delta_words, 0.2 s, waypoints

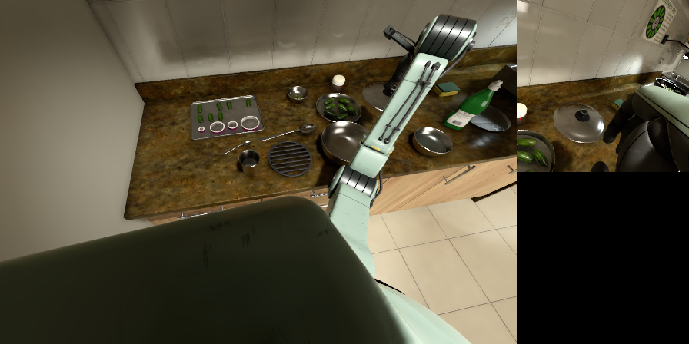R 429 383 577, -3 95 31, 77 -18 61, 15, tips 22 32 129, 23 81 131, 7 52 89, -13 48 79. Base. Head 76 58. Camera 1526, 0 85 53, 100 0 0

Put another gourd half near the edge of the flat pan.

R right 0 tipaway 0t501499500i500499500m500500500r500500500 B511500546
